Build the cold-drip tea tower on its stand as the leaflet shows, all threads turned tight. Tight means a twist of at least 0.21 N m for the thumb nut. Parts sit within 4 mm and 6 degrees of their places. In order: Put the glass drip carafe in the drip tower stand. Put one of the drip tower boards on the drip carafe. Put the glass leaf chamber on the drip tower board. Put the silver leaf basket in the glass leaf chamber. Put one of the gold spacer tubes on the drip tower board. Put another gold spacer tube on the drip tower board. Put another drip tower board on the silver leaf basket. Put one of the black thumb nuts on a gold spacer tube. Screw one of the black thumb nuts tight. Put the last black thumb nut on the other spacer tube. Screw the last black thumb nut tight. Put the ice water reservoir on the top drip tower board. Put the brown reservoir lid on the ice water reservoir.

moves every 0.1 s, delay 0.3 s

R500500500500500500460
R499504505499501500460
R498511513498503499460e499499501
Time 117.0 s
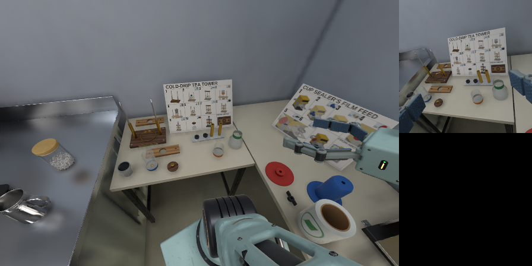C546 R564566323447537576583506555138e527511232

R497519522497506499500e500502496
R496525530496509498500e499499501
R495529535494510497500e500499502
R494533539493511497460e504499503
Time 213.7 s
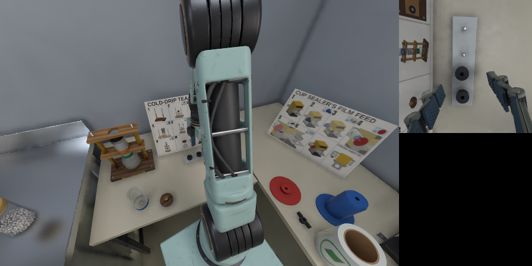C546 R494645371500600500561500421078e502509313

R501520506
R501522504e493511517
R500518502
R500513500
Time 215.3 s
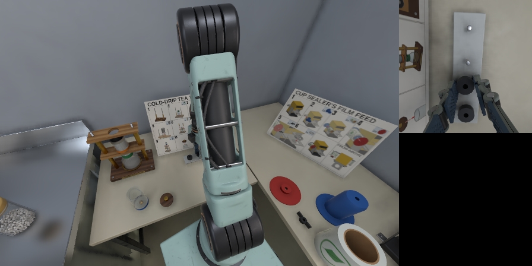C546 R494657373500600500561500421029e500515323

R500483500500495500500
R499471500500492500500
R497462499500489500500
R490459497500484500500
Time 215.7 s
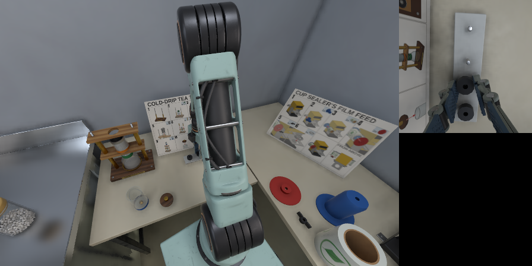C546 R494656373500600500563500422028e500514322

R479461495499478500500
R470465493499474500500
R466469492499472500500
R464471490499471500500
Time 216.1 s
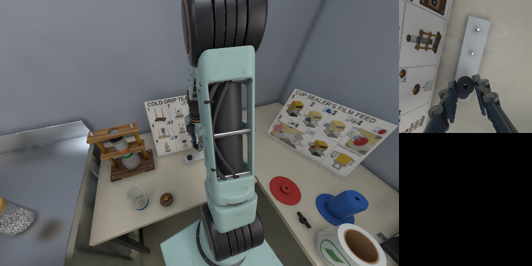C546 R491639372500600501578501437028e503508311

R464471491500471500500
R464471491500472500500
R463471491499472500500
R463471491499472501500
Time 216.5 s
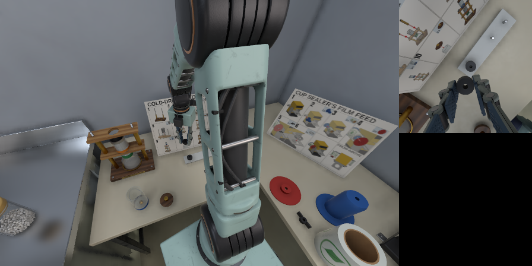C546 R476625368500600500597500475028e503504302

R464471491500472501500
R464471491500472501500
R463471491499471500500
R467474492499474500500
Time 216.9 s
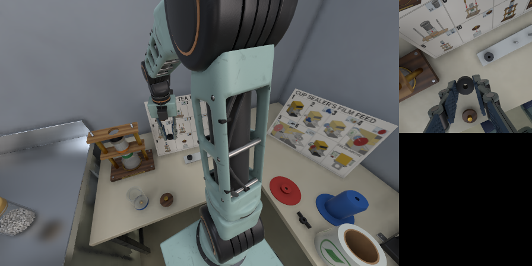C546 R460612364500600500598500518028e503503297

R476481494500481500500e502501506
R482486495500485500500e509502513
R483487497500487500500e513504519
R480485496499485500500e513506524
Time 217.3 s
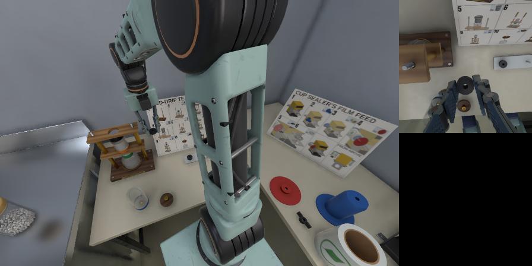C546 R446600360500600500583500555028e501503296

R475481495499481501500e513510532
R472480496500479501500e512516540
R477484504500482500500e508520543
R484492512500487500500e504521540
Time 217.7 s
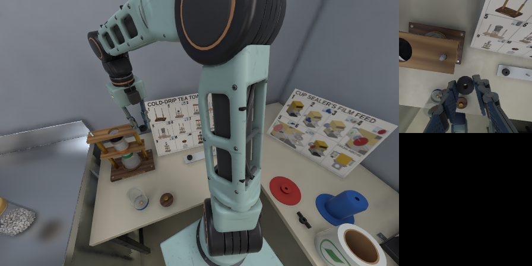C546 R437593357501600500569499573028e505505304

R491498509e502514525
R496500503500498501500e501506509
Re500501500
hold
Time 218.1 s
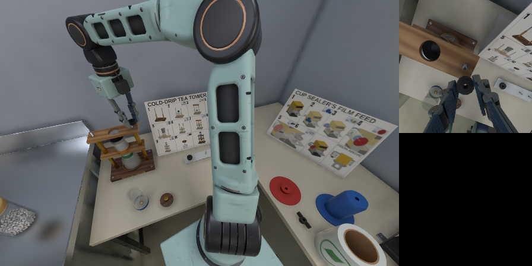C546 R429588360500600500550500587028e509512321

R499500501
R496501504
R493503507
R493506507
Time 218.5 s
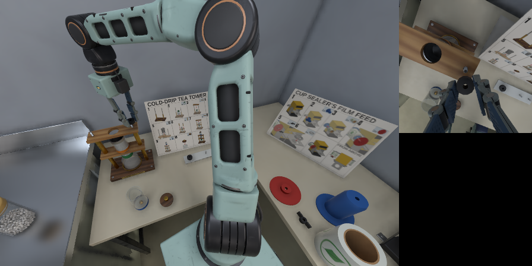C546 R428587360500600500550500587028e509514323

R495506505e497507511
R497503502
hold
hold
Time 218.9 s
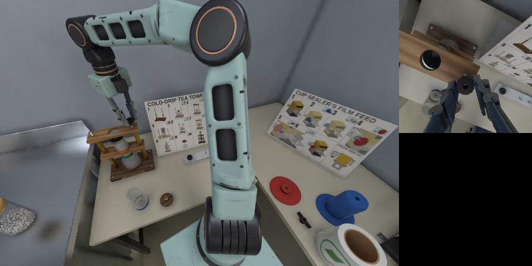C546 R426589363500600500550500587028e507516326

hold
R500502500
R500504500e501505506
R500505500e502507509
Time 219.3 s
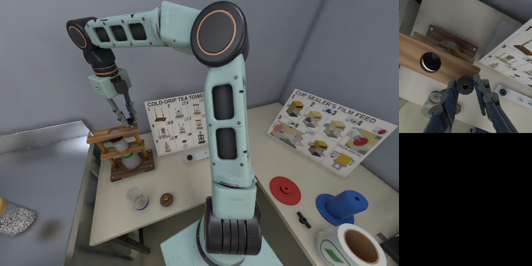C546 R425590363500600500550500587028e507517328

R500505500e502506508
R500506500
R500505500
R500505500
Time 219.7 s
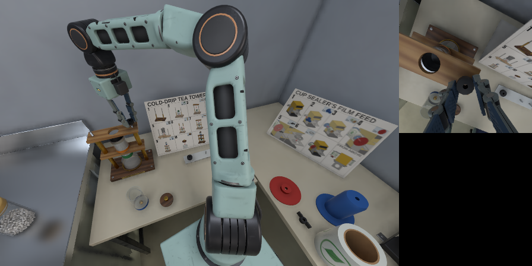C546 R425591363500600500550500587028e508518329

R500505500
R500505500
R500505499
R500500500
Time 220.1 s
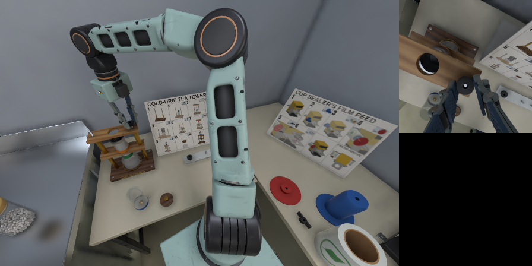C546 R425593363500600500550500587028e508519331

hold
hold
hold
hold
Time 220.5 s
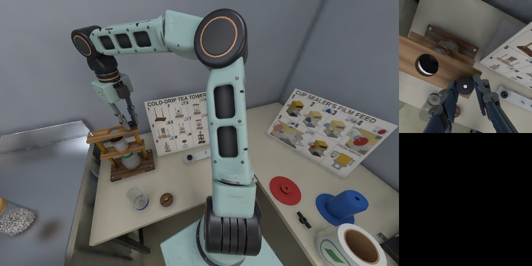C546 R425594363500600500550500587028e508520331

hold
R500500499500522500500
R500500499500544500500
R500500499500552500500
R500500499500552500500
R501500499500552500500
R501500500500553500500
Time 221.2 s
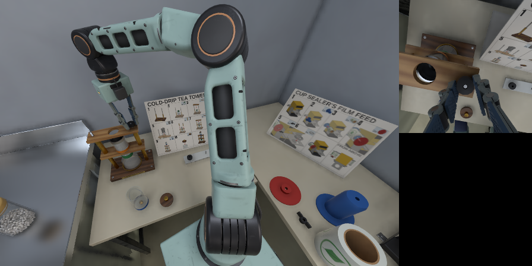C546 R425594363500600500574500567028e507517328

R501500500500553499500
R501500500500552499500
R502500500501552499500
R502500499501552499500e495496491
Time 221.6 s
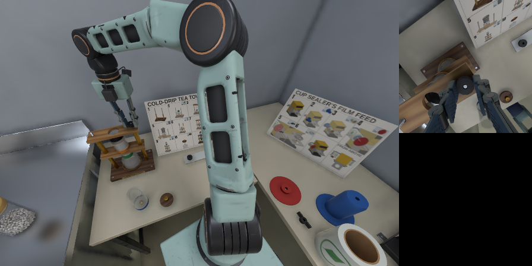C546 R425594363499600500600501494028e503513322

R502500499500552499500
R502500499500552500500
R503500499500552500500
R503500499500552499500
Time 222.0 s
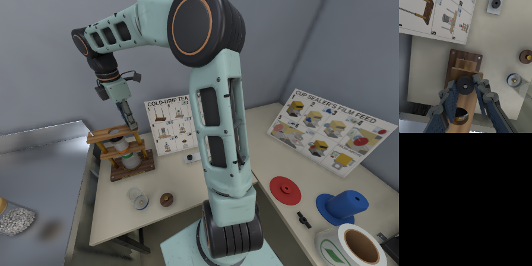C546 R425594363500600500566500424028e500511317

R503500499500551499500
R503500499500552499500
R503500498500552499500
R503500498500552499500
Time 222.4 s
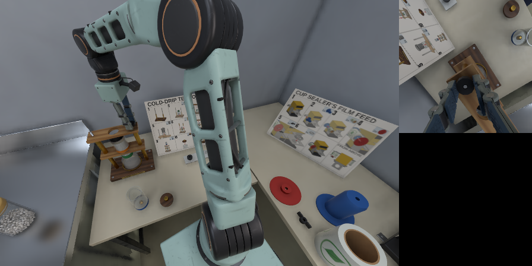C546 R425594363499600500493500400028e497510313

R503500498499551499500
R502500498499551499500
R502500498500552499500
R502500498500553499500
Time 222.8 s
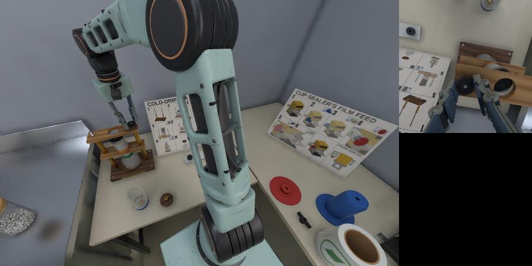C546 R425594364499600501424500435028e495509310

R502500498499552499500
R502500498499552500500e498499497
R502500498500552500500
R501500498500553499500
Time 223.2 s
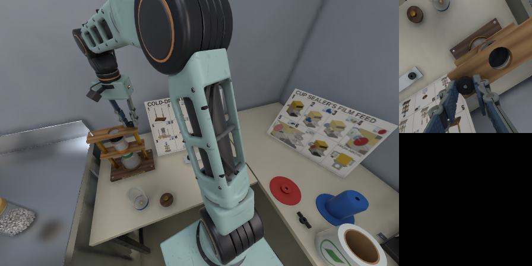C546 R425594364499600501400499508028e492508307

R501500498500552499500
R501500498500552500500
R501500498500552500500
R501499498500552499500
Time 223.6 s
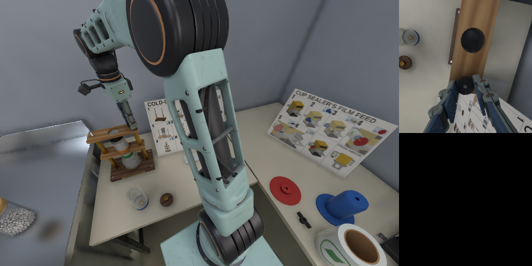C546 R425595364500600500435499576028e491508306

R501499499500553499500
R501499499500550500500
R501499499500536500500
R501500499500521499500
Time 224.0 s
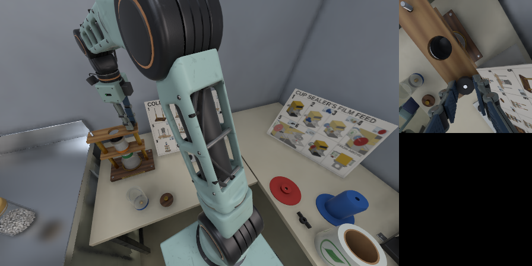C546 R425595363500600500509500600028e488508303

R501500499499514499500e487501490
R501501499499513500500e477502480
R501500499500513499500e473504477
R502501500500513499500e471507478
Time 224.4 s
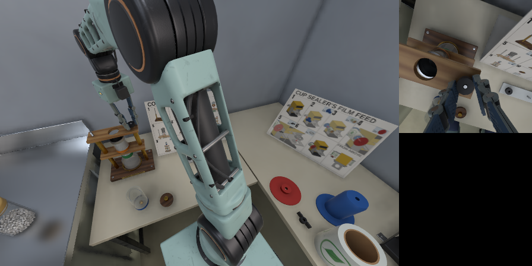C546 R425595363500600500560500580028e487508302

R502501500500513499500e470509479
R502500500500512499500e472510481
hold
R501499500
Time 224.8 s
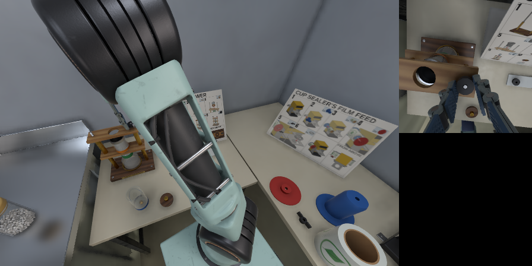C546 R425595363499600500575501566028e477509293

hold
hold
R502499500500498500512
R502499500500492500500
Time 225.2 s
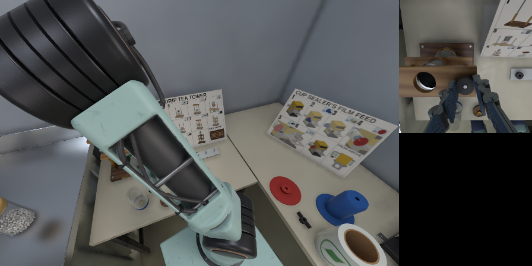C546 R425595363499600500582501558028e470512288

R501499500500473499500
R499501500500455499500
R499501500500446500500
R500500500500446501500
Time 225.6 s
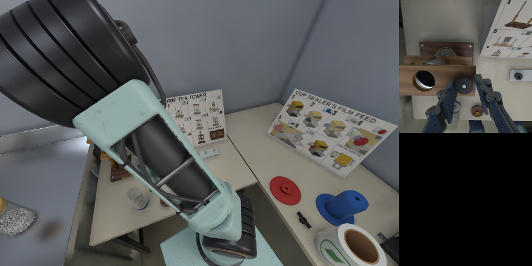C546 R425594363499600500579501562040e470511289

R500500500500445501500
R500500500500445500500
R500500500500444500500
R500499500500445500500e505499503
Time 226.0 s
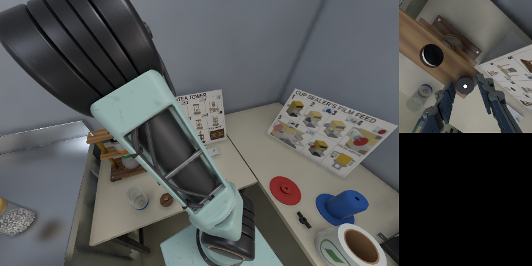C546 R425595363500600500516500599040e474510291

R500500500500446500500
R500500499500445500500
R501500500499445500500
R500500500499446500500
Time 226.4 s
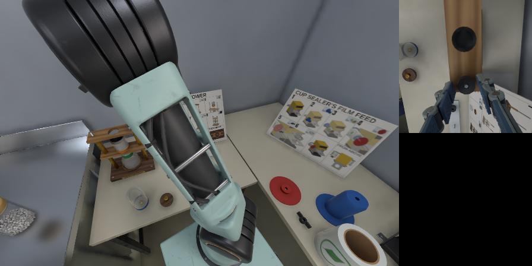C546 R425594363500600500437500578040e477509294

R499500500500446501500
R500500500500445501500
R501500500500445500500
R500500500500444500500
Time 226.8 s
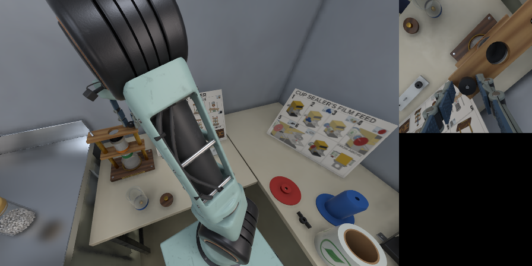C546 R425594363500600500400500506040e480509296

R500500500500445500500
R500500500500445500500
R500500500500445500500
R500500500500445500500
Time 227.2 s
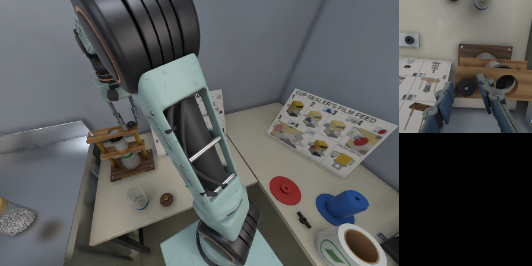C546 R425594363500600500429500430040e483508298

R500500500500445500500
R500500500500444500500
R500499500500446500500e501500502
R500500500500445500500
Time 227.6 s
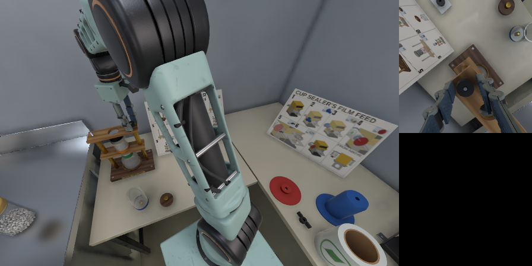C546 R425594363500600500504500400040e485508300

R499500500500445500500
R500500500500445500500
R500500500500444500500
R500500500500445500500
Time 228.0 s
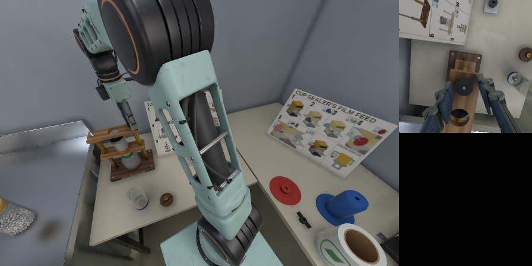C546 R425594363500600500577500436040e486508301

R500500500500445500500
R500500500500448500500
R500500500500462500500
R500501500499478499500e507502510
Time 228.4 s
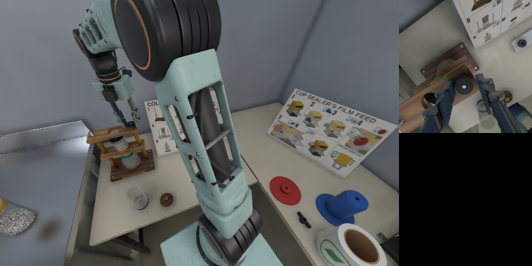C546 R425594363500600500599500514040e488508303

R500502499499485499500e515504520
R500501500500487500500e522506525
R500500500500487501500e524508527
R499500499500487500500e522510528
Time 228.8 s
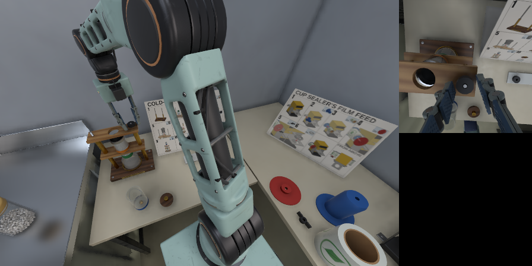C546 R425594363500600500575500566040e491508306

R499500499500487500500e520513529
R499499500500487500500e519516530
R500499500499491500500
hold
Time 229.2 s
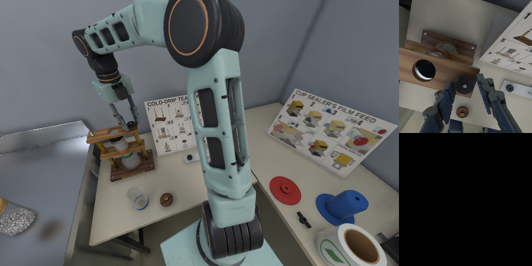C546 R426595363501600500560499580040e500511318

R499500499500499501500
hold
hold
R499500500500503500480e500502503
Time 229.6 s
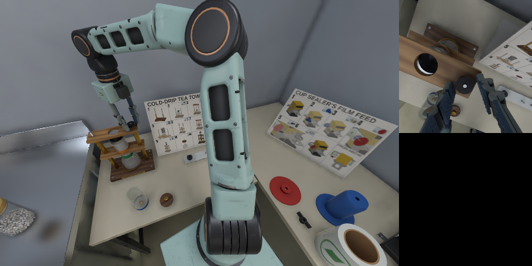C546 R426595363500600500549500587040e505516326

R499500500500508500500
R500500500500526500500
R500500499500545500500
R500500499500554500500
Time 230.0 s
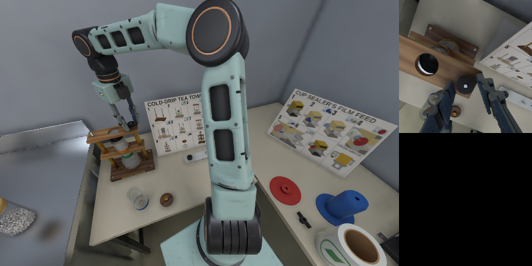C546 R425595363500600500551500586040e506516326

R500500500500555500500
R501500500500555499500
R501500500500554499490
R501500500501555500500
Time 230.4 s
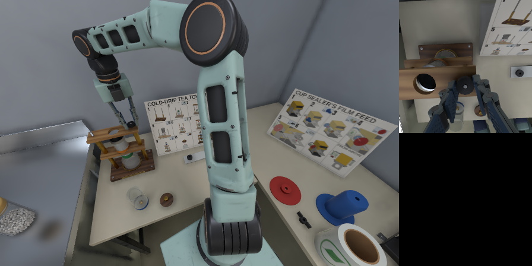C546 R425595363499600500590501544028e503513322

R502500500501556499500
R502500500500555499500
R502499500500555499500
R503499500500555499500
